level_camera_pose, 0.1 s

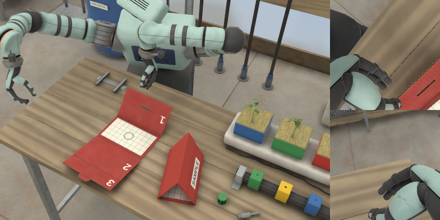R -466 867 920, 66 71 -26, -75 60 -27, 26, tips 13 20 105, 18 58 106, 4 59 106. L -77 914 1035, -38 71 -60, -38 -71 -60, 26, tips 13 -20 104, 18 -59 105, 4 -59 105. Base. Camera 1027, 0 71 70, 100 0 0
R384717480566571474425560473026t500500500i500500500m500500500 L481729509462571440462429440026t500500500i500500500m500500500 B500500500

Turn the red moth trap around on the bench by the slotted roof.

Rt500500501 L480730508462571440462429440022t500497500i500503500m500503500
